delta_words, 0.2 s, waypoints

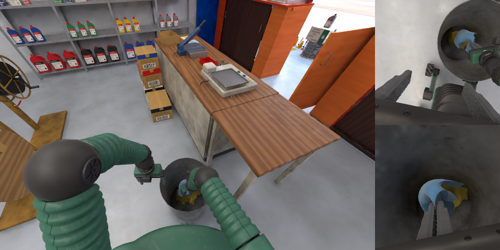R -4 1091 399, -14 93 33, 92 0 40, 3. L -172 731 290, 0 100 0, 100 0 0, 100. Base. Head 0 47. Camera 1478, 0 73 68, 100 0 0

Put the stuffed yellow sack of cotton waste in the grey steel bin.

R right 2 down 41 away 1 tipaway 2 tipleft 1 open 2 L right 0 B500500500
